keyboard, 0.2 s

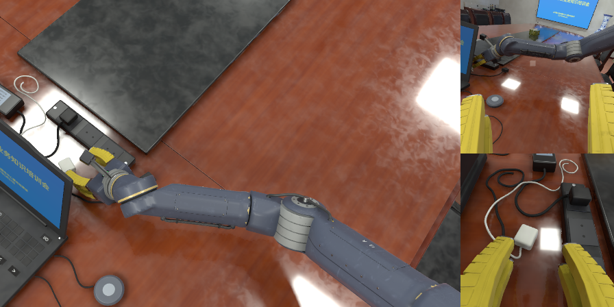R -202 1152 432, -61 62 49, 62 0 78, 57. L -87 937 -150, 35 13 93, 91 -30 -30, 110. Camera 1206, 12 91 39, 99 -13 0

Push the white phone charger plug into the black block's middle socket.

R> a24 f2 w3 i1 j1 x1
